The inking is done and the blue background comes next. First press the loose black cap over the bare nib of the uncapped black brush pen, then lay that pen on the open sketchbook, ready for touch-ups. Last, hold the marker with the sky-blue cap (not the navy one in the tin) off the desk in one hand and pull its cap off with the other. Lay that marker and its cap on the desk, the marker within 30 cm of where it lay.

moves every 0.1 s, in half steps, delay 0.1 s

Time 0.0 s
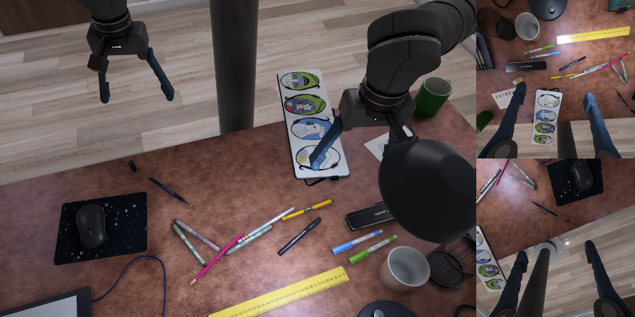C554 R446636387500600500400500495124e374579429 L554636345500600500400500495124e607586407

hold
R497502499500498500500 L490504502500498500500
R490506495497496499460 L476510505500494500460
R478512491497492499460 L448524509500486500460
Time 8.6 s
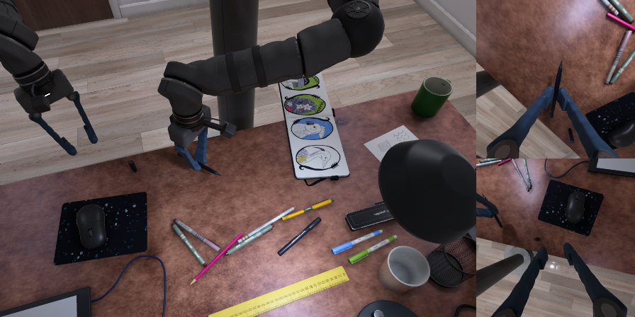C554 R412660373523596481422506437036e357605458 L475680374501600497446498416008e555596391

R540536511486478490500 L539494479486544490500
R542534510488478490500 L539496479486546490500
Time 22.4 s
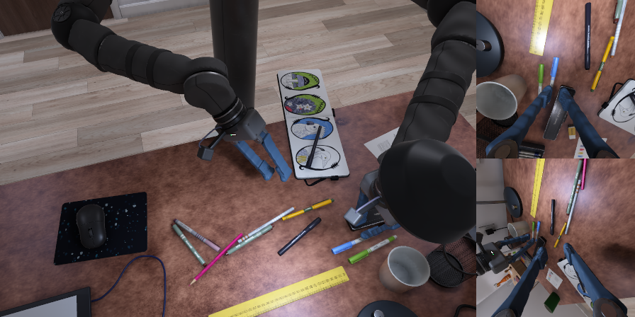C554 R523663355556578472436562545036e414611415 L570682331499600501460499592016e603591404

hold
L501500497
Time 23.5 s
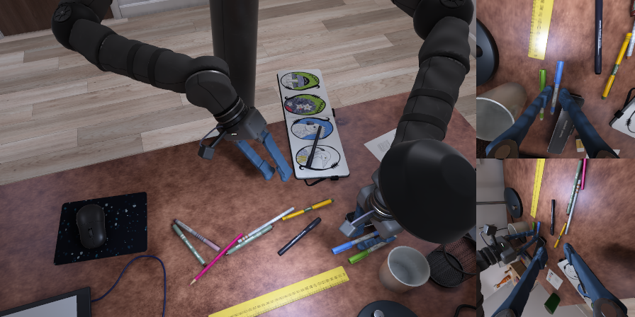C554 R523663355556578471436562545036e414611415 L570690329500600500462500593015e597597402

hold
hold
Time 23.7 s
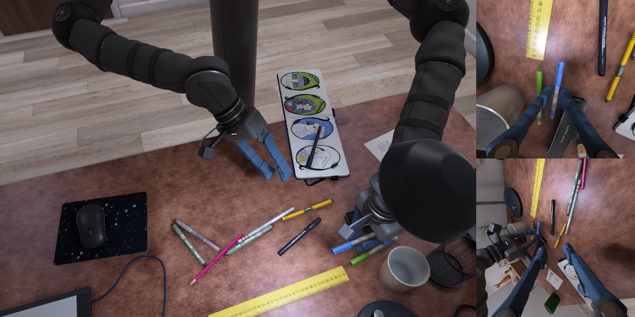C554 R523663355556578471436562545036e414611415 L570694329500600500462500593015e596598402

L500506500500500500492
L500506500500500500492
L500506500500500500492
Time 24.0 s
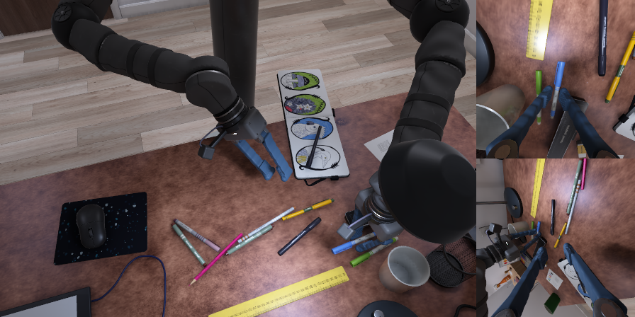C554 R523663355556578471436562545036e414611415 L570694329500600500462500593015e596598402

hold
L500506500500500500495
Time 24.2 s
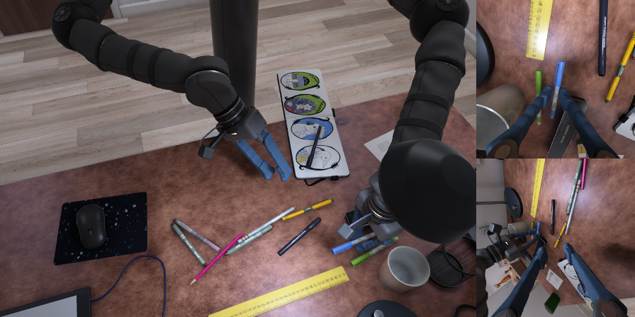C554 R523663355556578471436562545036e414611415 L570694329500600500462500593010e596598402

L500506500500500500495
hold
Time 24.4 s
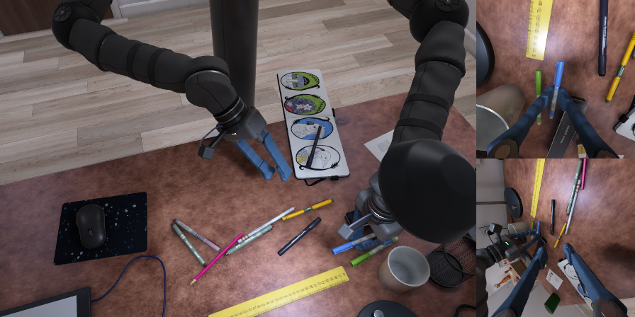C554 R523663355556578471436562545036e414611415 L570694329500600500462500593008e596598402

hold
hold
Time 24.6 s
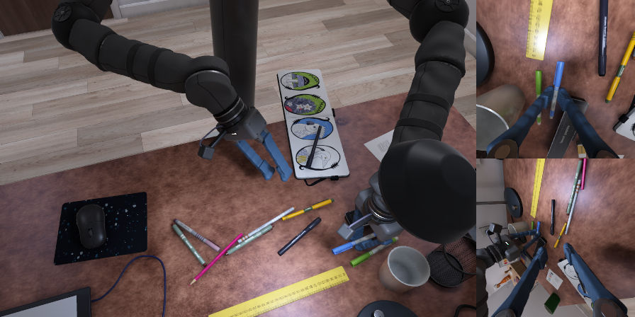C554 R523663355556578471436562545036e414611415 L570694329500600500462500593008e596598402

hold
R502500499500502500500 L500492500
R504500499 L499476503
R510502498501510504500 L493454509503498501500
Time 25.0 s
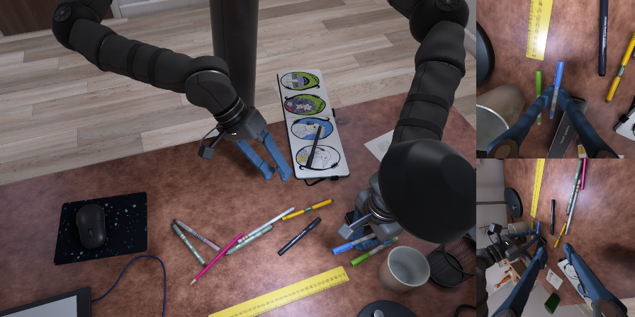C554 R523663355556578471436562545036e414611415 L570694329500600500462500593008e596598402

R516502496502516506500 L484434519505496502500
R525504493505526509500 L467434542510490505500
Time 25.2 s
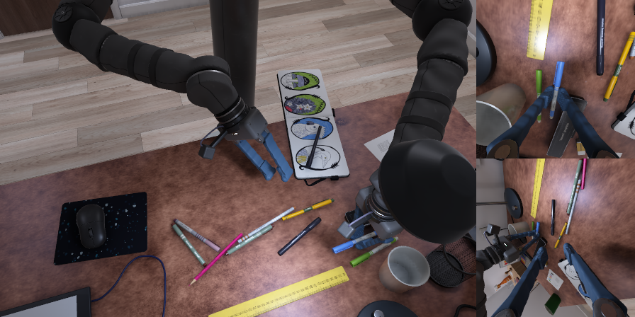C554 R524663355556578471436562545036e415611415 L570692329500600500462500593008e598597402

R531506491506530511500 L449440564515484507500
R535504491507534512500 L431450585521480509500e524464508
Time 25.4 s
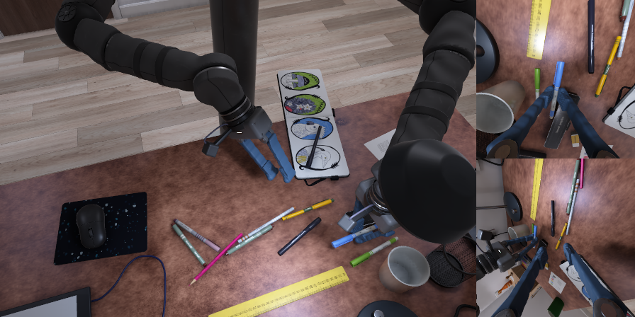C554 R525663354552580468438560550036e418610414 L568685331499600502460498592008e600594403

R537504491505536513500 L424456594523476511500e520466508
R535504491505534513500 L423460597525476510500
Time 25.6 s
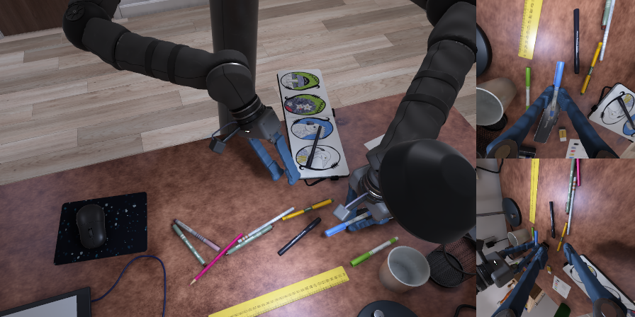C554 R528664354548581467440558555036e423609412 L564682336497600504457495590008e603591404

R531504493504532511500 L427464591525478510500
R526502495503526509500 L442470573521484509500
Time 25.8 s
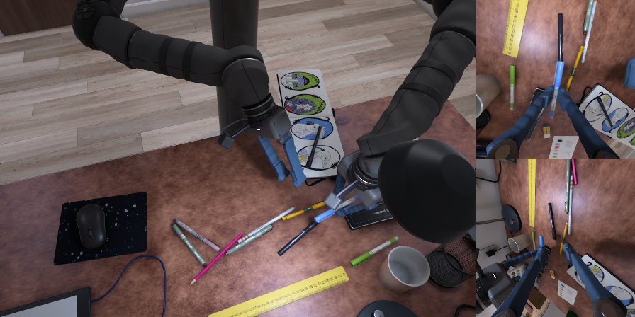C554 R531664353539584463445554564036e429607411 L557678345493599511450487586008e604588405

R518502496502518506500e543482495 L459480551515488507500
R510502498501510504500 L479488529
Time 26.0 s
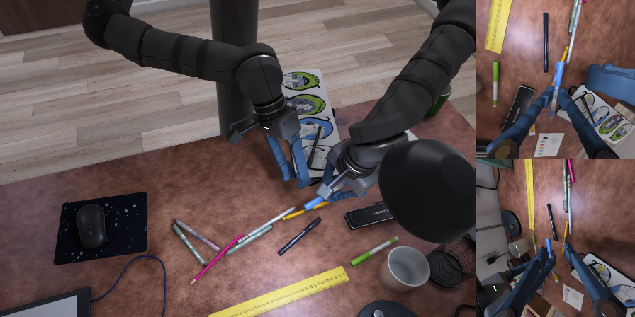C554 R533664352534586461449552569036e434606410 L551675352490598517446481582008e605586405

hold
L496498506
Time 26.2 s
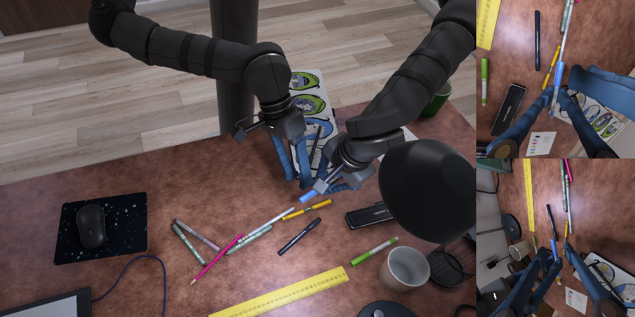C554 R535664352531586460451551571036e437604410 L549674355488597520444477580008e606586405

hold
hold
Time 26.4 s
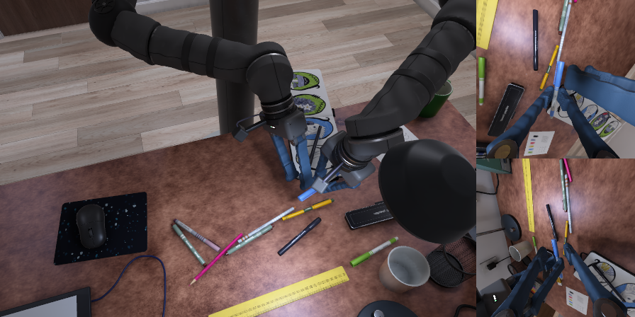C554 R535664352531586460451550571036e437604410 L549674356488597520444477579008e606586405

hold
R505516492498500501500
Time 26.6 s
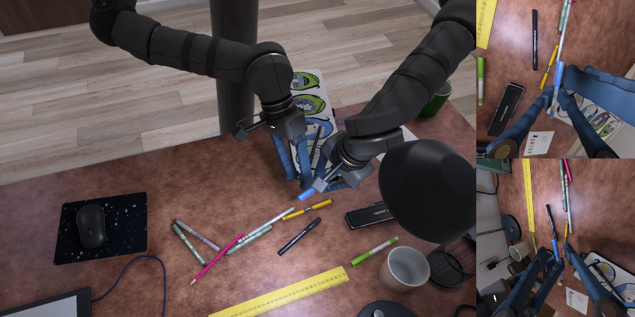C554 R535664352531586460451550571036e437604410 L548674356488597520444476579008e606586405

R513532484
R519550476499500503500
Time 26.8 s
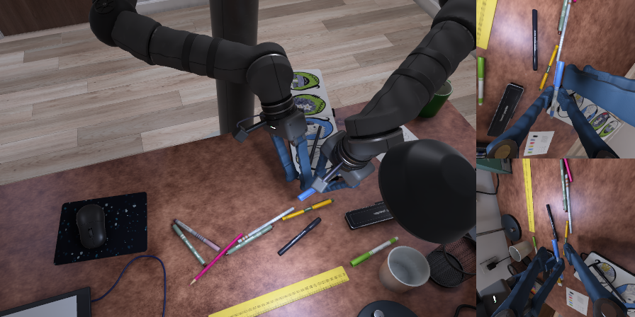C554 R535665351531586460451551571036e438604410 L548674356488597520444476579008e606586405

R520554473
R516546479
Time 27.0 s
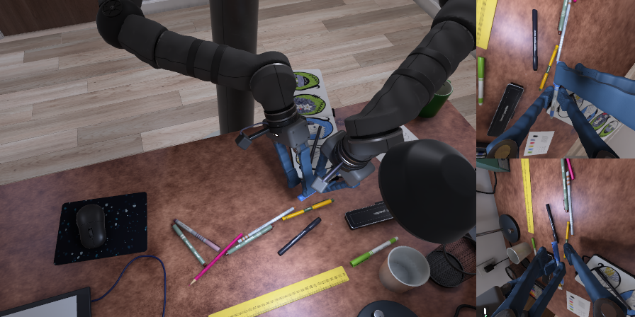C554 R536668350530586460451550571036e441606411 L548674356488597520444476579008e606586405

R510530486
R506516493
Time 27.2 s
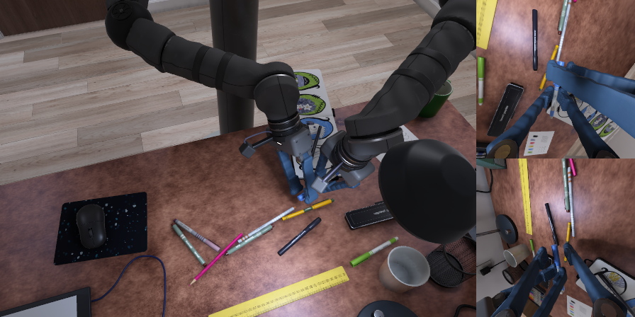C554 R538673347530587460450550571036e444608412 L548674356488597520444476579008e606586405

R503506497
hold
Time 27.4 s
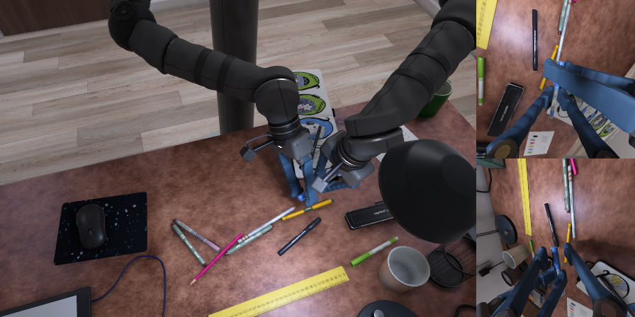C554 R538675347530587460450550571036e445609412 L548674356488597520444476579008e606586405

hold
R500500500500500500464
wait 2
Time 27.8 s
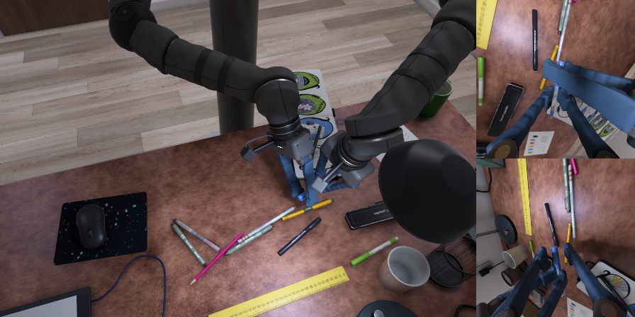C554 R539675347530586459450550571036e446609412 L548674356488597520444476579008e606586405

hold
hold
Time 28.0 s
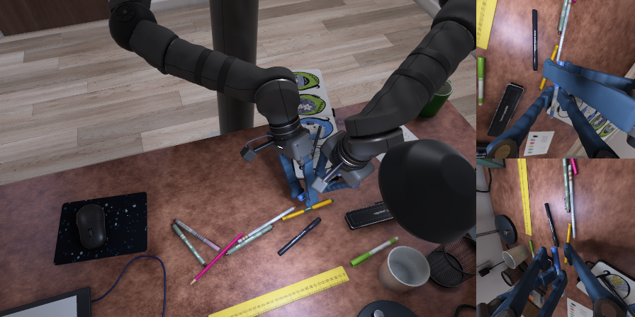C554 R538675347530586460450550571029e446609412 L548674356488597520444476579008e606586405

hold
hold
